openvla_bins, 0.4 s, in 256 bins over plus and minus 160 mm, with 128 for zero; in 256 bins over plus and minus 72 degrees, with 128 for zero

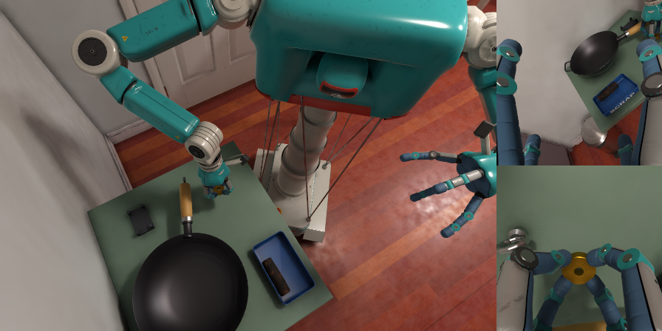R -85 67 872, 7 58 81, -51 72 -47, 24, tips 0 -19 121, 18 0 121, 0 18 121, -19 0 121. L 321 50 545, -90 40 17, -34 -90 28, 126, tips 0 73 123, 73 0 123, 0 -73 123, -73 0 123. Camera 881, 1 -43 -90

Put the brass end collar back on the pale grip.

105 107 132 90 134 105 17 128 127 129 129 128 129 128 129 129 127 128 129 128 128 128 128 128 128 255 128 128 128 128 128 128 128 128 128 128 128 128
